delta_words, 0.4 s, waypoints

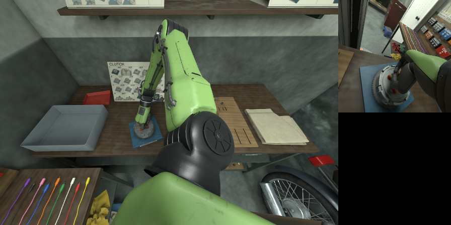R -140 596 361, 0 100 0, -40 0 -92, 0, tips 18 35 106, 19 55 108, 7 45 63, -10 41 57. Base. Head -66 52. Camera 690, 0 79 61, 100 0 0

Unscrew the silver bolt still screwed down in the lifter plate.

R right 1 down 1 away 1 tipnear 1 open 3t500498500i500505500m500500502r499501501 B500500500
